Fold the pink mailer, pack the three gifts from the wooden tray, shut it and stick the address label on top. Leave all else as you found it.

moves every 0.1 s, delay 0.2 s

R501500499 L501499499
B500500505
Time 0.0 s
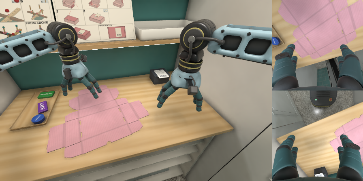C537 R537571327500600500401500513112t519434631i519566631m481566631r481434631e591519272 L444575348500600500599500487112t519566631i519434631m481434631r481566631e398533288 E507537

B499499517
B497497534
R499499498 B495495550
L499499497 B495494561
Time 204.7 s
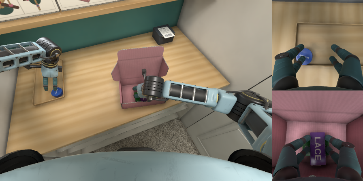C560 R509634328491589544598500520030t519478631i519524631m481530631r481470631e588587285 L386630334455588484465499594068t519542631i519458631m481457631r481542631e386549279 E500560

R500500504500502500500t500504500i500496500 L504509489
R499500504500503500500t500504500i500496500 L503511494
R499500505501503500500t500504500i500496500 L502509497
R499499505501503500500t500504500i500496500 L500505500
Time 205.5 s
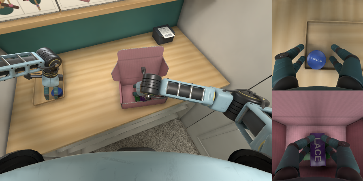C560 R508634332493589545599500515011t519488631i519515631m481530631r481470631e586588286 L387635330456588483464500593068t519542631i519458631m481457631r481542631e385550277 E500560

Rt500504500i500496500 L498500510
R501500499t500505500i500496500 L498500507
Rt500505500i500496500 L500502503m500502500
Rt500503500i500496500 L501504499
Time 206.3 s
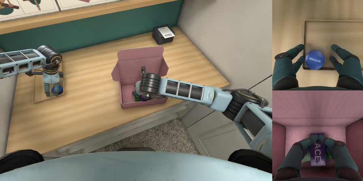C560 R508634332494589545599500515000t519495631i519508631m481530631r481470631e585588287 L386636334457588483464501593068t519542631i519458631m481459630r481542631e386551280 E500560

Rt500503499i500495498m500496499r500504499 Lm500500501
Ri500494498m500495499r500505499 Lm500499501
Rt500504498 Lm500499502
hold
Lm500498502
Lm500498501
Rt500503498
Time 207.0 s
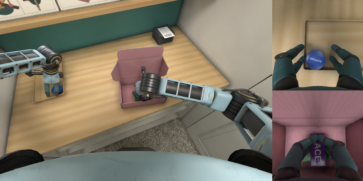C560 R508634332494589545599500515000t519495631i519508631m481529631r481471631e585588287 L386636334457589482464501593068t519542631i519458631m481459631r481542631e386551280 E500560

Ri500496497 Lm500497501
Ri500496498
Rt500503499i500496498
Rt500502499
Lm500497500
Lm500496500
hold
hold
hold
hold
Ri500496498
Lm500496501
hold
hold
Rt500502499
Lm500495500
hold
hold
hold
hold
hold
Rt500502499
Ri500497498 Lm500495501
hold
Ri500497499
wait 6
Rt500499500i500499499m500496499r500504499 L501500498
Rt500487502i500511501m500501500r500499500 L501497498
Rt500473501i500525501m500506500r500494500 L501496498m500494500
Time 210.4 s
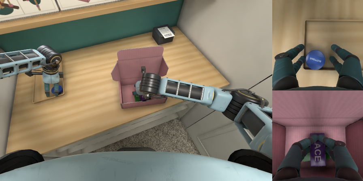C560 R508634332494589545599500515000t519493631i519508630m481529631r481471631e585588287 L386636334457589482464501593068t519542631i519458631m481458631r481542631e387551280 E500560

R500499499t500471500i500529501m500508500r500492500 L501495498m500495500
Rm500507500 L501496500
Ri500511499m500504500 L500497502m500502500
Ri500504499 L498499506m500504499
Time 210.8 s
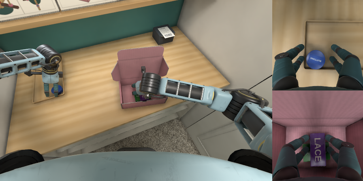C560 R508634332494589545599500515056t519463631i519536632m481536631r481464631e585588287 L386635334456588483464500593068t519542631i519458631m481453632r481542631e386551279 E500560

L497500508
L497500510m500503500
R501499499t500501500i500499500 L497500509
R501492498 L499502505e506499507
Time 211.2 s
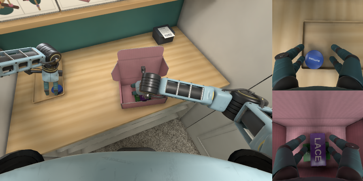C560 R508634332494589545599500515060t519462631i519538631m481537631r481463631e585588286 L385635337457588483464500593068t519542631i519458631m481457631r481542631e388551281 E500560

R501483496 L500505500m500501500
R501472494 L502505497
R504466493 L502504496
R513467489
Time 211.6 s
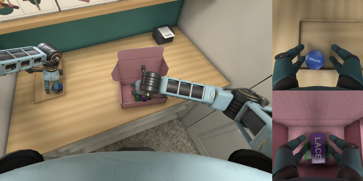C560 R508627330493589545599500515058t519463631i519537631m481537631r481463631e586586287 L385637338456588483464500593068t519542631i519458631m481458631r481542631e389551282 E500560

R524472485
R537479482
R546486481
R553492487
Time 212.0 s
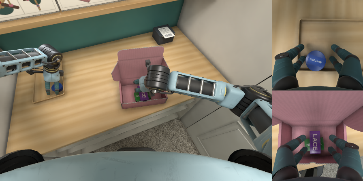C560 R515618326493589545599500515058t519463631i519537631m481537631r481463631e593582286 L385637337456588483464500593068t519542631i519458631m481458631r481542631e389551282 E500560

R557495495 L501499499
R559498502498502501500
R557498505495504503500
R549499506490508507500
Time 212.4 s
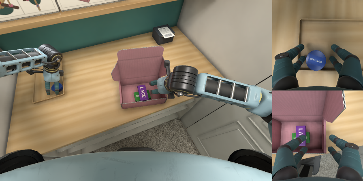C560 R534616324493589545599501515058t519463631i519537631m481537631r481463631e610575274 L385637338456588483464500593068t519542631i519458631m481458631r481542631e389551283 E500560

R539498505485511510500
R530498504482514512500
R523498503482515514500
R520499503482515514500
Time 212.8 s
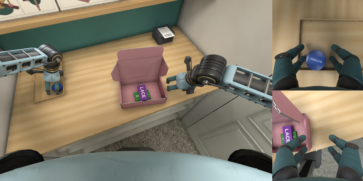C560 R549615326487594531599513501058t519463631i519537631m481537631r481463631e619566265 L385637338456588483464500593068t519542631i519458631m481458631r481542631e389551283 E500560

R519499502481515514500
R518499502481515514500
R518499502482514513500
R516499501484513511500
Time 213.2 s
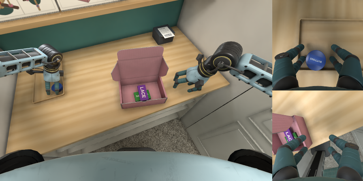C560 R556615326473596510592529475058t519463631i519537631m481537631r481463631e621564262 L385637338456588483464500593068t519542631i519458631m481458631r481542631e389551283 E500560

R513499500487510509500
R508500500492506506500
hold
hold
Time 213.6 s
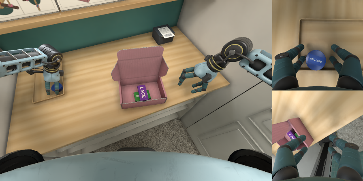C560 R560615327463593500585534461058t519463631i519537631m481537631r481463631e621564261 L385637337456588483464500593068t519542631i519458631m481458631r481542631e388551282 E500560

hold
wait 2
Lt500488500i500512500m500512500r500488500
L501500498
Lt500497500i500505500m500505500r500495500
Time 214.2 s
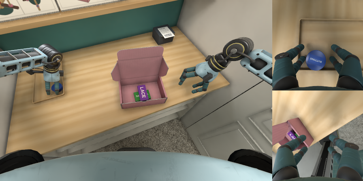C560 R560615327463593500585534461058t519463631i519537631m481537631r481463631e621564261 L385637337456588483464500593057t519536631i519463631m481463631r481537631e389551282 E500560

Lt500486497i500522495m500523495r500477495
Lt500475492i500538485m500539485r500461485
Lt500471489i500542480m500546479r500454479
Lt500510503i500486504m500503500r500498500
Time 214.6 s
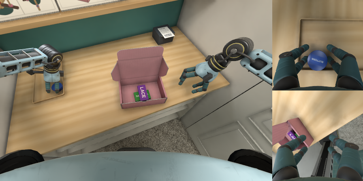C560 R560615327463593500585534461058t519463631i519537631m481537631r481463631e621564261 L385637337456588483464500593020t519520628i519484627m481467631r481532631e388551282 E500560

Li500472510m500503500r500497500
Lm500504500
L500498499r500495500
L501495498m500506500r500494500
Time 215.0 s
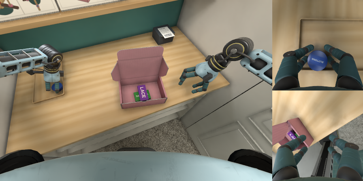C560 R560615327463593500585534461058t519463631i519537631m481537631r481463631e621564261 L385637337456588483464500593039t519529631i519473631m481466631r481534631e388551282 E500560

L501490498m500507499r500493499
L501483497m500508499
L501478497r500492499
L502478497m500509499r500491499
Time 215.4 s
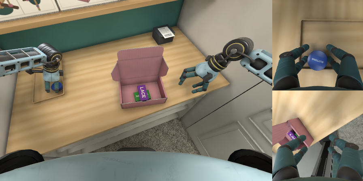C560 R560615327463593500585534461058t519463631i519537631m481537631r481463631e621564261 L385633337456588483464500593043t519530631i519471631m481467631r481533631e388550281 E500560

L502481497m500510499
L501488498r500490499
R500499499 L500494498m500511498r500490498
L500498499r500489498
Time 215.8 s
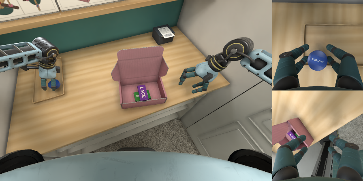C560 R560615327463593500585534461058t519463631i519537631m481537631r481463631e621564261 L386628336456588483464500593043t519530631i519470631m481467632r481533632e386548279 E500560

Lm500512498r500488498
Lm500512498
L502499498500501500500m500513498r500487498
L508498496500505500500
L517496493499511501500m500514497r500486497
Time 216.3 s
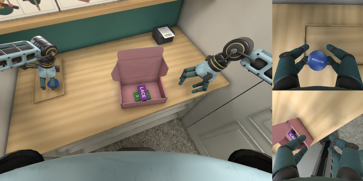C560 R560615327463593500585534461058t519463631i519537631m481537631r481463631e621564261 L386627336456588483464500593043t519530631i519470631m481467631r481533631e386548279 E500560

L529494488498518502500
L538492485497523502500m500515497r500485497
L543491483496527502500
L545491482496528502500m500516497r500484497
